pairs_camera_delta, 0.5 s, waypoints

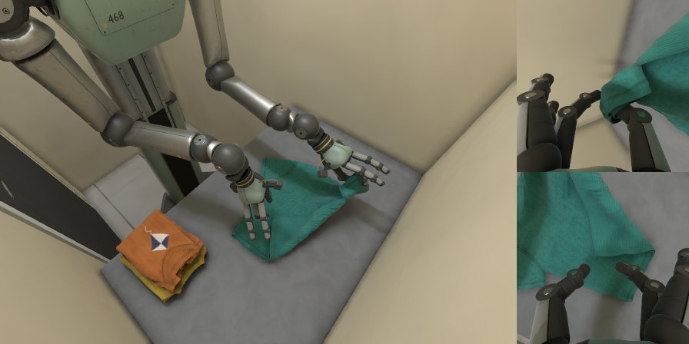R 27 107 748, 42 59 69, -17 79 -58, 38, tips 0 -29 145, 23 102 129, 0 27 146, -23 102 129. L 302 30 733, 72 68 14, -42 25 87, 0, tips 0 8 146, 23 -78 145, 0 -9 149, -23 -78 145. Base. Camera 785, -2 -57 -82

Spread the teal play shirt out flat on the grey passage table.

R: position x=+3 y=-2 z=+4 rotation rx=+1.5 ry=+1.3 rz=+2.1 grip=+1 thumb thumb_x=+0 thumb_y=+0 thumb_z=+0 index index_x=+0 index_y=+0 index_z=+0 middle middle_x=+0 middle_y=+0 middle_z=+0 ring ring_x=+0 ring_y=+0 ring_z=+0 | L: position x=+0 y=+0 z=+0 thumb thumb_x=+0 thumb_y=-18 thumb_z=-9 index index_x=+0 index_y=+0 index_z=+0 middle middle_x=+0 middle_y=+29 middle_z=-16 ring ring_x=+0 ring_y=+0 ring_z=+0 | base forward=+0 left=+0 turn_left=+0.0
